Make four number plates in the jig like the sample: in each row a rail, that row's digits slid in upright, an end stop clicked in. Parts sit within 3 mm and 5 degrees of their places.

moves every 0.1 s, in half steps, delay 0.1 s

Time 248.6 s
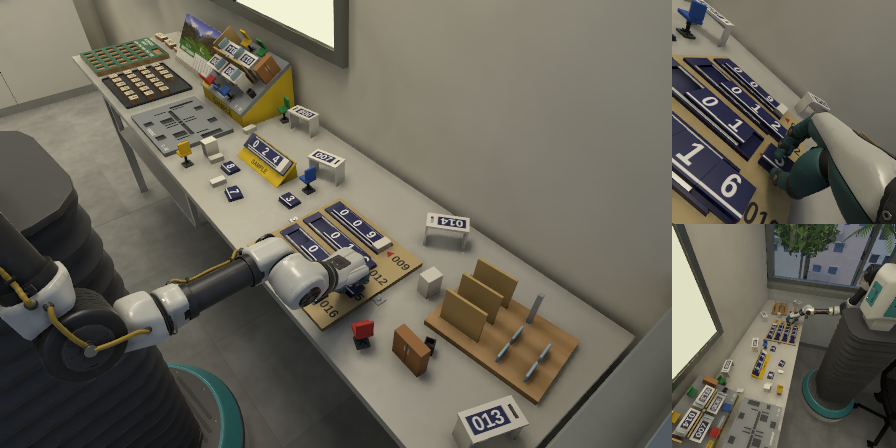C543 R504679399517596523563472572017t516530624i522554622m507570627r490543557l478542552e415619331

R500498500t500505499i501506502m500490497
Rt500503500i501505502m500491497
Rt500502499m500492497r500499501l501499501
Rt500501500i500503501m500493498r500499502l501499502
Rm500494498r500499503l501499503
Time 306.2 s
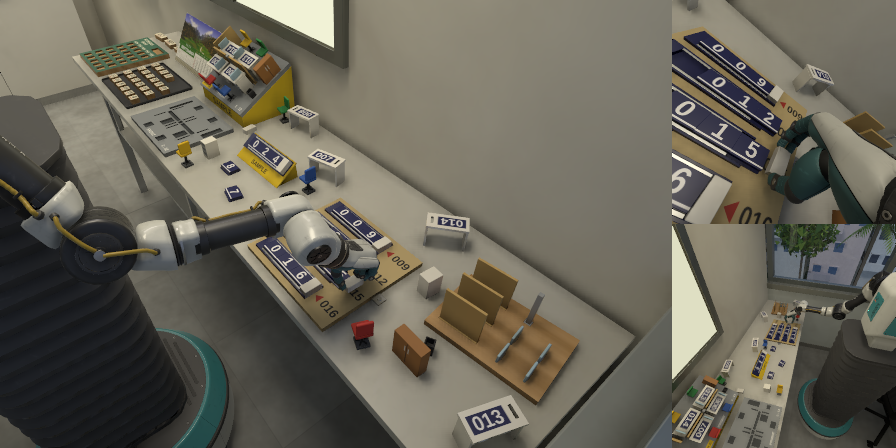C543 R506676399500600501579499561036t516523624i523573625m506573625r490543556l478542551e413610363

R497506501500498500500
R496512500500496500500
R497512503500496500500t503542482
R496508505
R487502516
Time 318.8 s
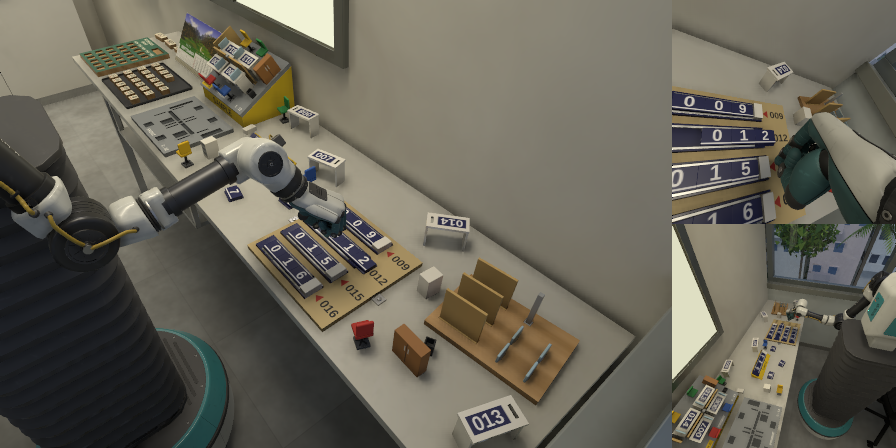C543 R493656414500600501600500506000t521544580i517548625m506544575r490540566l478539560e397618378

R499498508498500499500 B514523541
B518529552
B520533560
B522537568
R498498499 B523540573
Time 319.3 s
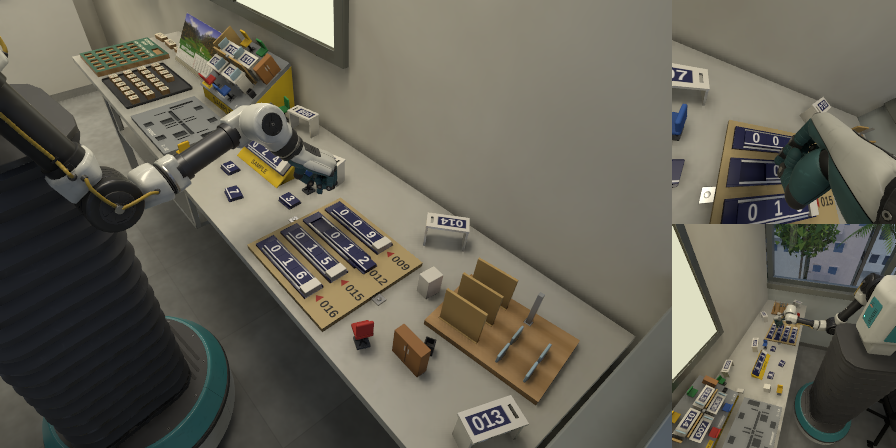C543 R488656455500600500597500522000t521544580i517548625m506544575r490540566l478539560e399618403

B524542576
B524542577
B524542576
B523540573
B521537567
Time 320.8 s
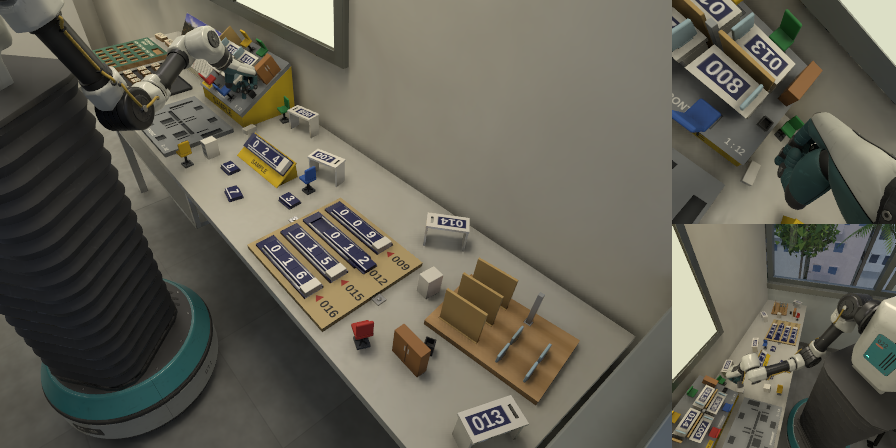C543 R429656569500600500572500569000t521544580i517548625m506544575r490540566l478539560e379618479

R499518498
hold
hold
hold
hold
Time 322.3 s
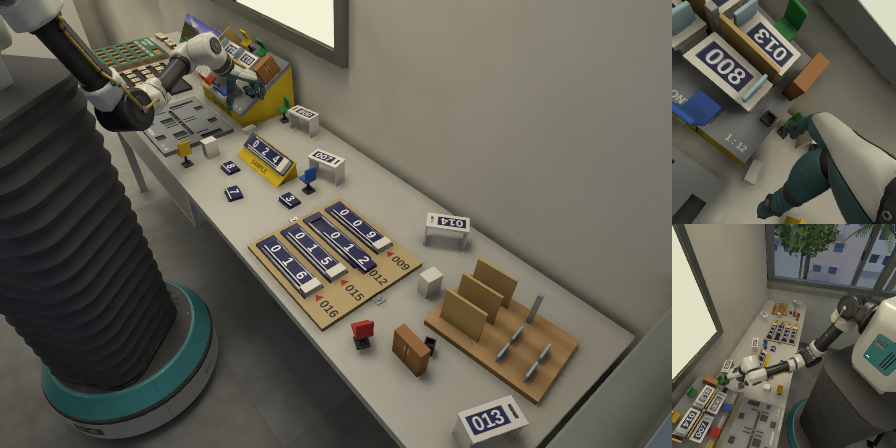C543 R429660569500600500572500569096t515489623i523603625m506604625r490540566l479538560e379618479

Rt500499500
hold
hold
R497500499t500511502i500496500m500494500
R498502501t500512502i500490500m500488500
R498502501500498500500t500513501m500489500
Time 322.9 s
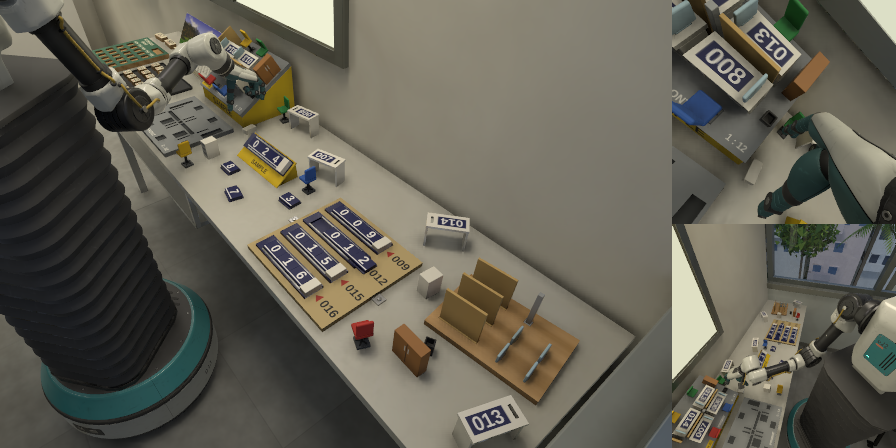C543 R429660569500600500572500569092t515494624i523599627m506603626r490540566l479538560e379618479

R496500502t500510500i501495499m500489500
R497502499t500509500i501492499m500488500
R497502499t500510500i500490500m500488500
R497502499t500503500i500491500m500495500
R497500499t500502500m500496500
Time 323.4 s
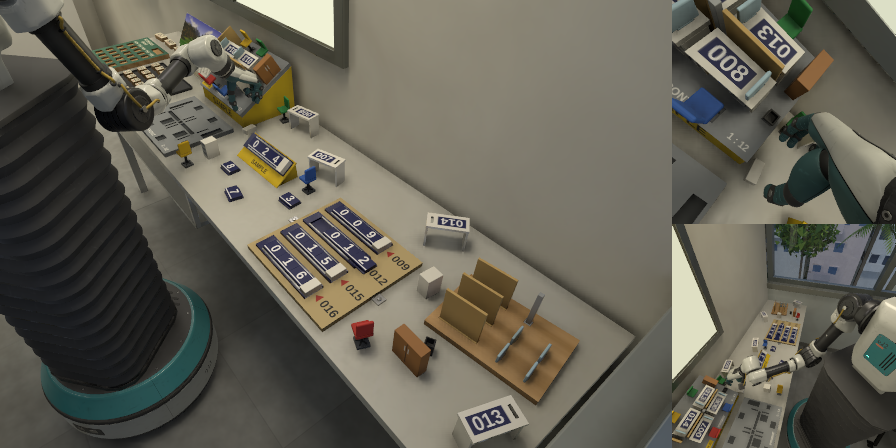C543 R429662569500600500572500570059t515510625i524584626m506583626r490540566l479538560e379618479

R497500499500498500500t500502500
R497506499
R497534499i500498499m500498499
R497562499t501512498i499492499m500493498r500501498l500501498
R497568499t500504500i500498500m500498500r500501500l500501500
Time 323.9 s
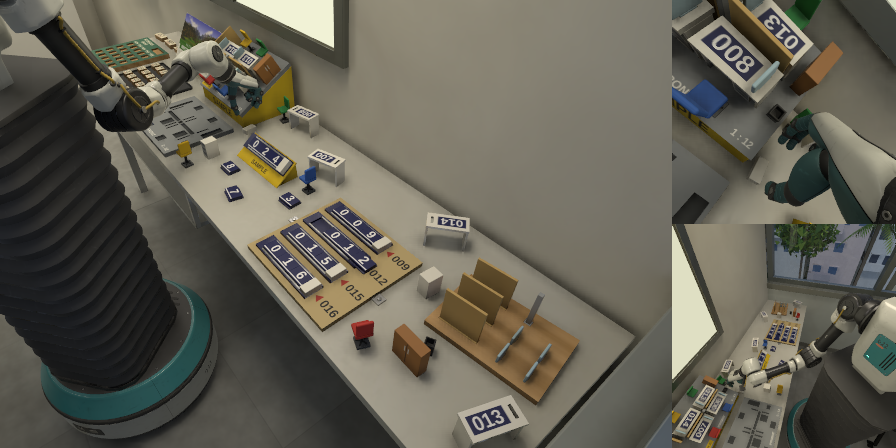C543 R429668569499600500571500570052t515512625i524580625m506580625r490540566l479539560e379618479

R497558499t500498500i500503501m500502501r500500501
R497542499i500505500
R497530499
R500522500m500501500
R499514498
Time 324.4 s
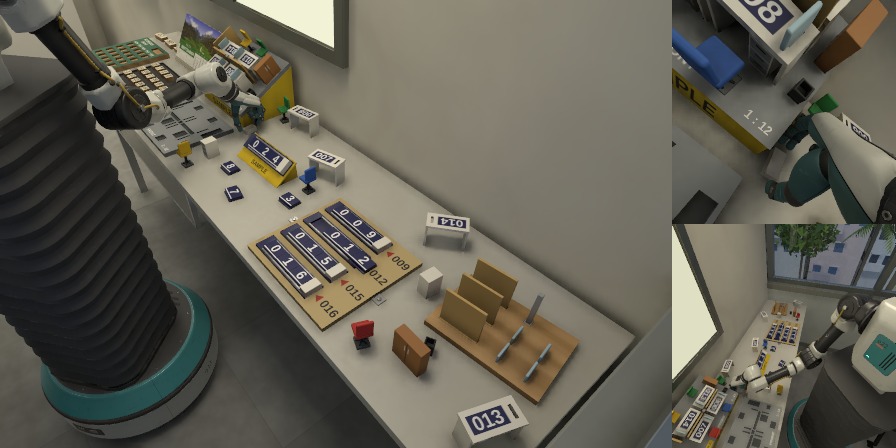C543 R429681569500600500571500570053t515513625i523581625m506580626r490540566l478539560e377618480

R499506498
hold
hold
hold
R497496499t500512500i500488500m500488500
hold
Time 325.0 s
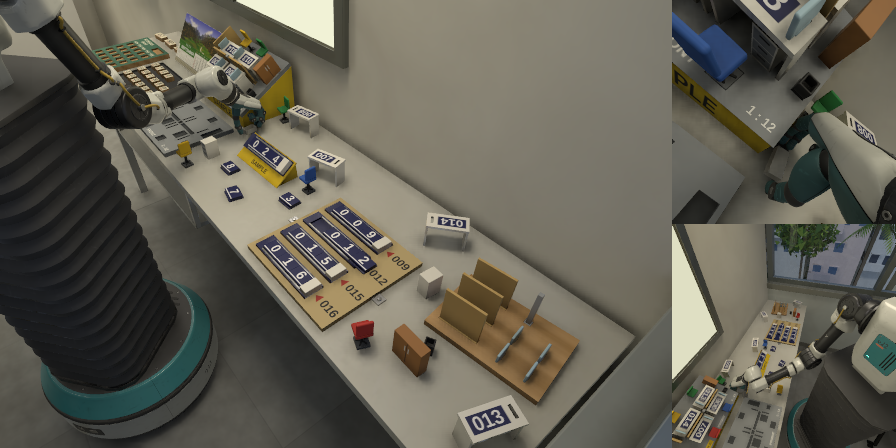C543 R429683569500600500571500570052t515513625i523581625m506580626r490540566l478539560e377618481

Rt500511500i500489500m500493500
Rt501513497i500496499m500495498r500500499l501500499
Rt503532489i499488496m499487494r500500497l501500497
Rt505547479i498478493m499478490
R497484499t505546479i497476493m499477490r500500497l501500497
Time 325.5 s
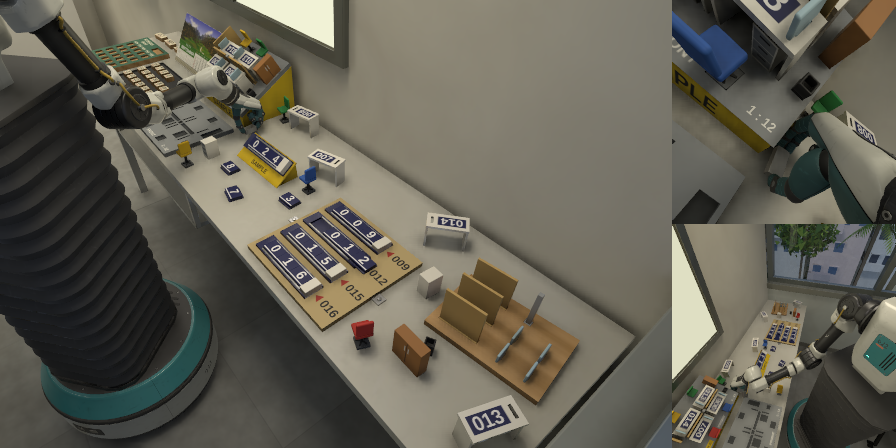C543 R429683569500600500571500570036t515522624i524573625m506573625r490540564l479539558e377618481

R496464497500498500500t505546478i497474492m499474489r500500497
R490442489500492500500r500500497l500500498
R481428476500484500500r500500497l500500498
R473430465500476500500t505545479r500500497l500500498
R465442458500470500500t504543480i498475492m500475490l500501498
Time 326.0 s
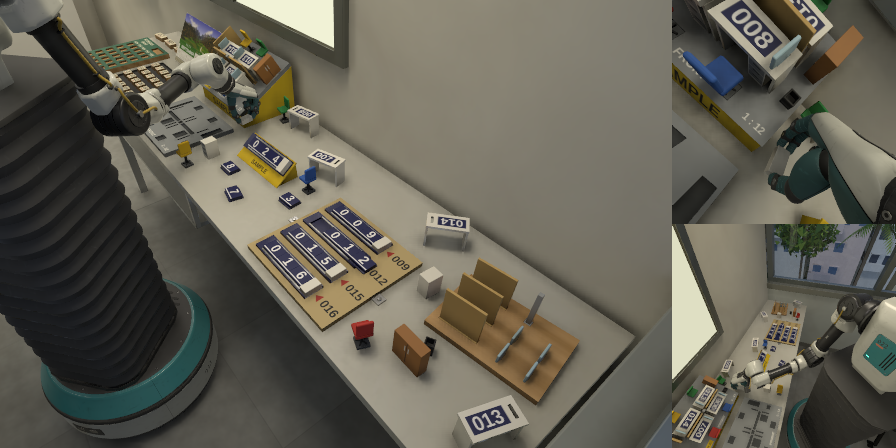C543 R426670566500600500565500576035t515523624i523573625m505573625r490540560l479540554e378620475

R462456452500466500500t504541483i498476493m500477491r500501498l500501498
R462468452500466500500t503538485i498478494m500479492l500501498
R463478454498466501500t503536487i497480495m500480493r500501498
R461482455498466501500t503534487i498481495m500481493r499501499l500501499
R465490458501470502500t503533488r499501499
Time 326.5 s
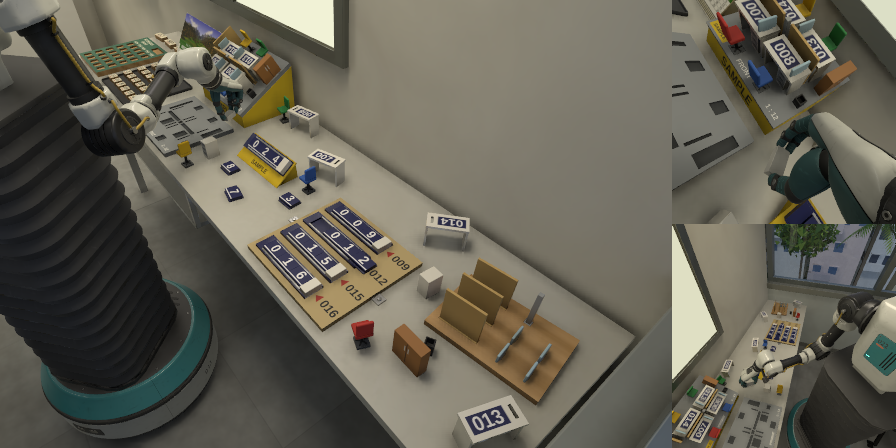C543 R417662553500600500539500592036t515522624i523573625m506573625r490541557l478541551e380621458

R470502464501474502500t503532489i498482496m499482494r500502499
R478506475498482501500t504539485i497479494m499479492
R490502489500492500500t504542482i497477493m499477491
hold
hold
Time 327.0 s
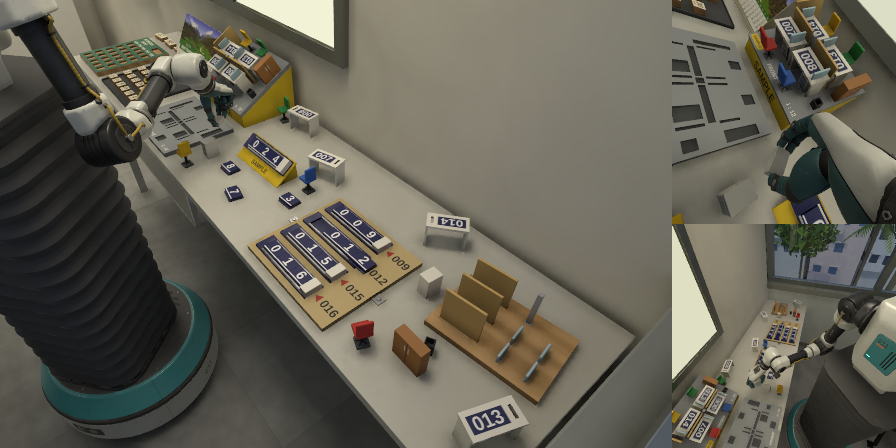C543 R411662546500600500523500597036t515522624i523573625m506572625r490543556l478542551e381620447

R498496501498500501500
hold
hold
B499498498
B496494491
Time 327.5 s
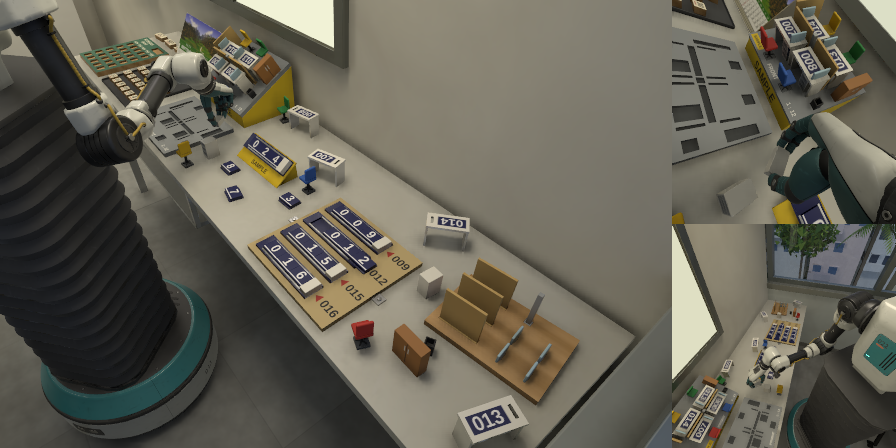C543 R411662546499600500523500597036t515522624i523573625m506572625r490543556l478542551e382620447

B492487482
R501498497 B489480473
B485474466
B482469459
B480466455
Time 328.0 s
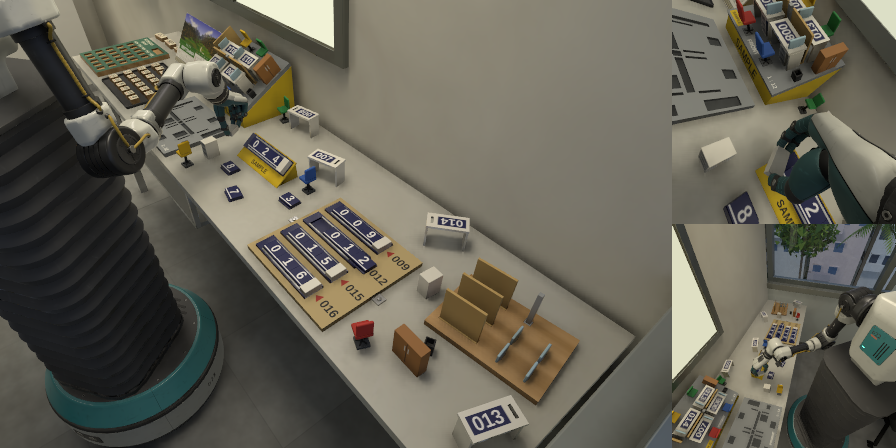C543 R426662530499600499532501595036t515522624i523573625m506572625r490543556l478542551e387619436

B479466453
B479466453
B480468455
B482470460
B485474465
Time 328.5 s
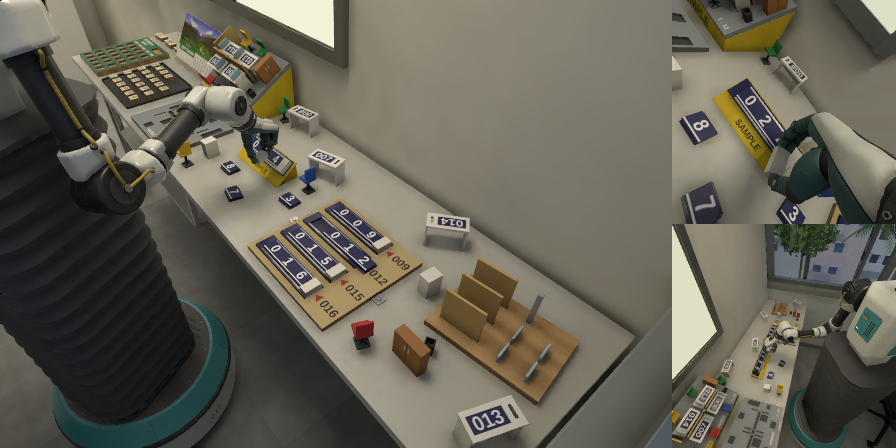C543 R450662494499600500548500588036t515522624i523573625m506572625r490543556l478542551e395620409

B488480473
B492487481
Rt504541483m499478491 B496494491
B499496495
B499491490
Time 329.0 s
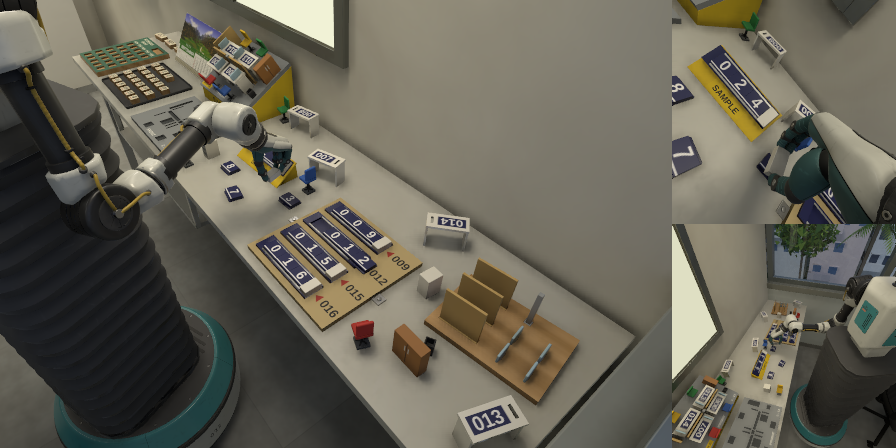C543 R459662477499600500554500584036t515522624i523573625m506572625r490543556l478542551e397620394

B497482480
B495474471
B494467463
B492462457
B491459454
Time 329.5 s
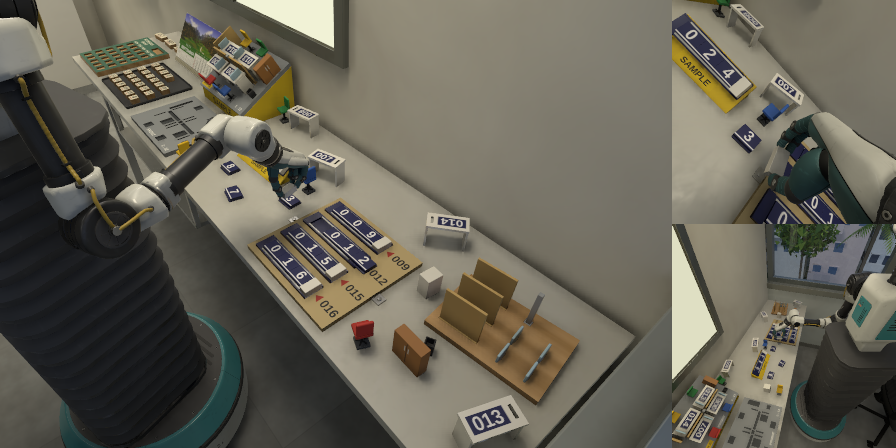C543 R472662457499600500562501578036t515522624i523573625m506572625r490543556l478542551e402619382

B491459453
B492460453
B492463457
B493467463
B495474470
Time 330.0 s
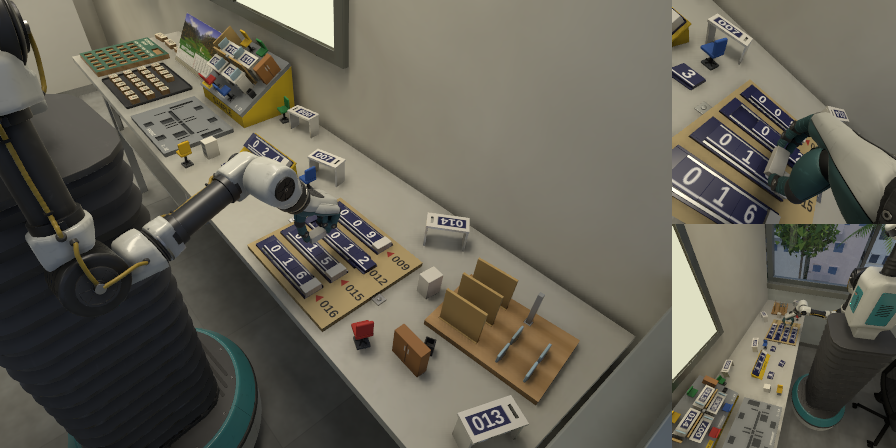C543 R489662418499600500575500567036t515522624i523573625m506572625r490543556l478542551e407620356

B497481478
B498489487
hold
hold
hold
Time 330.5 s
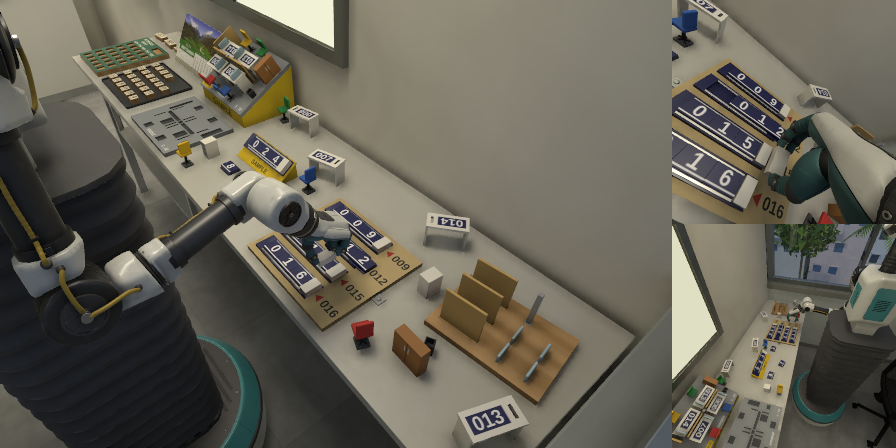C543 R493662405499600500578500562036t515522624i523573625m506572625r490543556l478542551e408620346

hold
hold
hold
hold
hold
